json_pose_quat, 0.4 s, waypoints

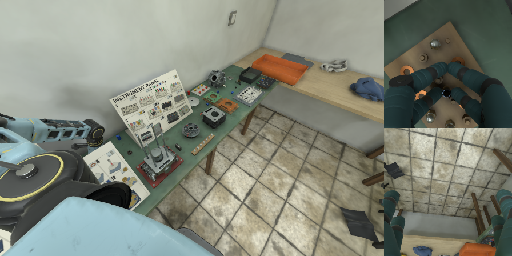R 419 -340 1138, 34 0 -94, 0 100 0, 112, tips 19 -66 131, 19 66 131, -19 66 131, -19 -66 131. L 181 632 810, -22 20 -96, 67 74 0, 0, tips 19 6 131, 19 -8 131, -19 -15 131, -19 12 131. Base. Head 31 49. Camera 118 42 1463, 56 34 -75, 52 -85 0
{"right": {"position": [0.419, -0.340, 1.138], "rotation": [0.172, 0.001, 0.985, 0.001], "gripper": 0.112, "thumb": [0.019, -0.066, 0.131], "index": [0.019, 0.066, 0.131], "middle": [-0.019, 0.066, 0.131], "ring": [-0.019, -0.066, 0.131]}, "left": {"position": [0.181, 0.632, 0.810], "rotation": [0.138, -0.355, -0.923, -0.053], "gripper": 0.000, "thumb": [0.019, 0.006, 0.131], "index": [0.019, -0.008, 0.131], "middle": [-0.019, -0.015, 0.131], "ring": [-0.019, 0.012, 0.131]}, "base": [0.000, 0.000, 0.000], "head": [0.548, 0.850]}

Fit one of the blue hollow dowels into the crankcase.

{"right": {"position": [0.419, -0.340, 1.137], "rotation": [0.172, 0.001, 0.985, 0.002]}, "left": {"position": [0.182, 0.631, 0.818], "thumb": [0.019, 0.003, 0.130], "index": [0.019, -0.002, 0.129], "middle": [-0.019, -0.008, 0.129], "ring": [-0.019, 0.005, 0.129]}}
